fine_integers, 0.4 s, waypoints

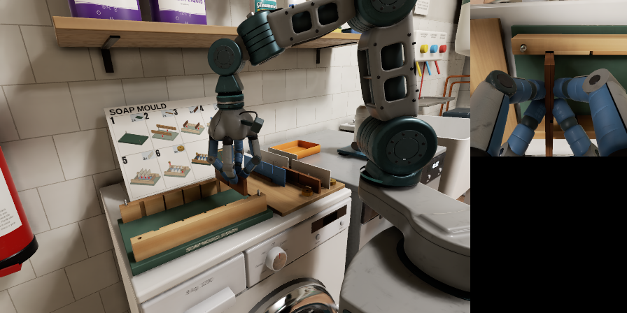R 448 141 106, 1 0 -100, 78 62 1, 12, tips 0 -14 155, 17 0 156, 0 17 156, -14 0 156. Base. Camera 7 466 327, 76 -57 -30, -61 -79 -7
44799,14069,10589,13553,28181,35,1189,0,-1420,15526,1669,0,15553,0,1668,15558,-1440,0,15578,0,0,0

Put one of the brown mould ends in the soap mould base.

44775,14159,9521,13545,28198,46,0,0,771,14138,-1831,100,13053,100,-1832,12958,1960,100,12978,16,-1,-2
